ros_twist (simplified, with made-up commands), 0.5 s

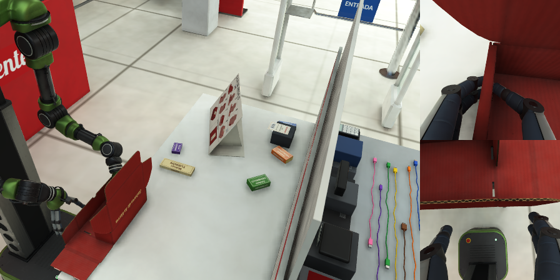R 360 -104 43, 38 1 -93, 5 -100 0, 126, tips 0 -76 145, 12 74 147, -12 74 147. L 532 138 26, 66 9 -74, 6 -100 -7, 3, tips 0 11 142, 12 -9 145, -12 -9 146. Base. Camera 1170 -736 1261, -26 72 -65, 92 38 6

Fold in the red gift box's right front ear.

right_twist: {linear: {x: 0.081, y: 0.070, z: 0.024}, angular: {x: -0.23, y: 0.40, z: 0.75}}
right_gripper: {position: 0.126}
right_thumb: {thumb_x: 0.000, thumb_y: 0.000, thumb_z: 0.000}
right_index: {index_x: 0.000, index_y: 0.000, index_z: 0.000}
right_middle: {middle_x: 0.000, middle_y: 0.000, middle_z: 0.000}
left_twist: {linear: {x: 0.000, y: 0.000, z: 0.000}, angular: {x: 0.00, y: 0.00, z: 0.00}}
left_gripper: {position: 0.000}
left_thumb: {thumb_x: 0.000, thumb_y: 0.000, thumb_z: 0.000}
left_index: {index_x: 0.000, index_y: 0.000, index_z: 0.000}
left_middle: {middle_x: 0.000, middle_y: 0.000, middle_z: 0.000}
cmd_vel: {linear: {x: 0.000, y: 0.000}, angular: {z: 0.000}}
